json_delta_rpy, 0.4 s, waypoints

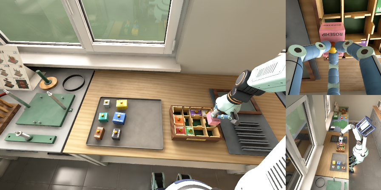R 348 -146 138, 1 0 -100, 56 83 0, 8, tips 0 -13 146, 9 6 146, -10 6 146. Base. Head 3 54. Camera 46 214 709, 58 3 -81, 5 -100 0

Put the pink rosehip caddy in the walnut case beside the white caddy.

{"arm": {"position": {"x": 1.1, "y": 1.6, "z": -63.0}, "rotation": {"roll": -0.8, "pitch": -0.9, "yaw": 2.7}, "grip": 0.18, "thumb": {"thumb_x": 0.0, "thumb_y": 25.0, "thumb_z": -15.0}, "index": {"index_x": -30.4, "index_y": -18.2, "index_z": -26.5}, "middle": {"middle_x": 32.0, "middle_y": -19.0, "middle_z": -28.0}}}
